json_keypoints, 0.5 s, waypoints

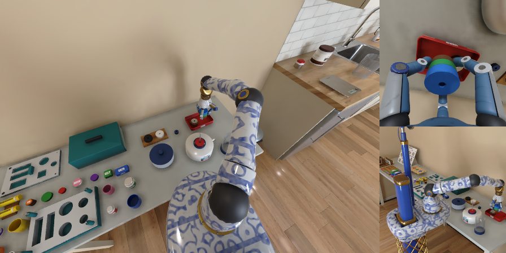R 623 -151 96, -1 2 -100, 9 100 2, 50, tips 0 -33 146, 27 16 146, -30 18 146. Base. Head -17 53. Camera 12 130 830, 58 -17 -80, -29 -96 0
{"arm": {"points": [624.0, -152.6, 215.5, 619.8, -185.6, 95.0, 625.8, -115.7, 96.1], "thumb": [0.0, -33.2, 146.4], "index": [26.8, 16.3, 145.9], "middle": [-29.9, 17.5, 146.4]}, "base": [0.0, 0.0, 0.000], "head": [-0.292, 0.920]}

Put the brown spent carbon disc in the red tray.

{"arm": {"points": [637.2, -157.9, 183.7, 634.8, -185.0, 63.6, 640.9, -129.8, 63.8], "thumb": [0.0, -22.1, 143.2], "index": [14.6, 9.0, 141.6], "middle": [-15.9, 8.9, 141.7]}, "base": [-0.1, 0.1, 0.000]}
